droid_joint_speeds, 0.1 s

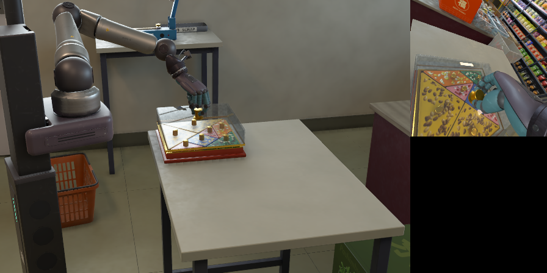R joints -76 71 -80 116 56 39 33, 485 36 125, 1 -1 -100, 53 -84 1, 16, tips 14 35 125, 23 66 124, 3 65 123, -10 40 66, -21 39 60. Torso joints 751. Base. Camera -332 -1574 792, 43 82 -39, 88 -47 0

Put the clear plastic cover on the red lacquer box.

[-0.01, 0.04, 0.05, -0.01, 0.03, -0.02, 0.04, 0.99, 0.000, 0.000, 0.000, 0.000, 0.000, 0.000, 0.000, 0.000, 0.000, 0.000, 0.000, 0.000, 0.000, 0.000, 0.000, 0.000, 0.000, 0.000, 0.00]
